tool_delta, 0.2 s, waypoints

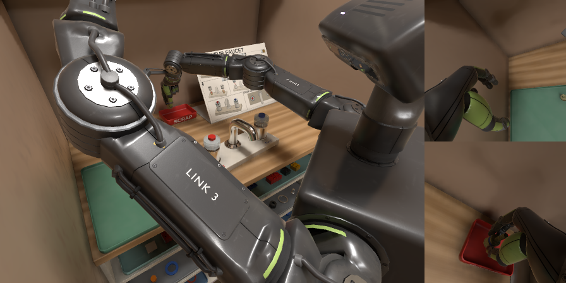R -192 418 897, 2 100 -1, -43 1 90, 16, tips 15 31 124, 24 62 126, 6 62 125, -11 43 56, -22 42 51. L -263 147 523, 1 100 -1, 86 -1 -51, 68, tips 15 -5 125, 24 -89 125, 6 -89 125, -10 -40 66, -22 -39 59. Base. Camera 505, -1 57 82, 100 1 0

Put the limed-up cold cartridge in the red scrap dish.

R502506558499500499485t501513496i499493498m500493497r500500500l501499501 L501501500501501500499t501500499i500499500m500500500r500500500l500500500 B500500500
